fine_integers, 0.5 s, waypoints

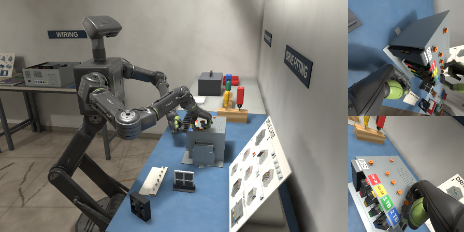R 526 -179 151, 0 2 -100, 96 30 0, 8, tips 18 30 107, 18 63 108, 7 44 70, -10 41 62, -21 40 56. L 408 -63 111, -1 -100 4, -53 4 84, 0, tips 15 -44 124, 21 -54 126, 4 -51 125, -13 -51 121, -28 -53 109. Base. Camera 457 -1319 676, -5 93 -37, 100 4 -3
52581,-17852,15105,-18573,-25207,-188,798,1847,3020,10689,1800,6269,10785,681,4368,6994,-958,4112,6221,-2130,3976,5649,40770,-6287,11091,14801,-4394,4364,0,1497,-4411,12407,2126,-5421,12573,440,-5050,12533,-1278,-5076,12146,-2773,-5294,10934,0,0,0

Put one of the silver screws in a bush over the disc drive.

52612,-17869,16656,-18577,-25214,-196,720,1750,3099,10654,1804,6290,10782,593,4382,7370,-952,4028,6566,-2126,3975,5825,40758,-6274,11086,14806,-4393,4363,0,1481,-4768,12269,2062,-5121,12474,450,-4958,12491,-1278,-5071,12147,-2770,-5315,10934,-4,-8,2
